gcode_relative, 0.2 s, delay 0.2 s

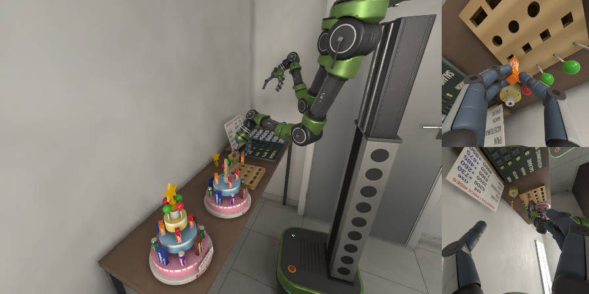R 409 -439 1262, 31 53 -79, -87 50 0, 100, tips 0 -59 146, 12 58 147, -12 58 147. L 512 -35 937, 5 -5 -100, 77 64 0, 9, tips 0 13 145, 12 -14 146, -12 -12 146. Base. Camera 230 1056 1514, 32 -85 -42, -94 -34 -5

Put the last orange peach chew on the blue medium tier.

T1 G91 G1 X0.0 Y0.0 Z0.0 A0.0 B0.0 C0.0 S100.1
T2 G91 G1 X4.3 Y43.6 Z17.7 A-0.1 B0.0 C6.6 S0.0
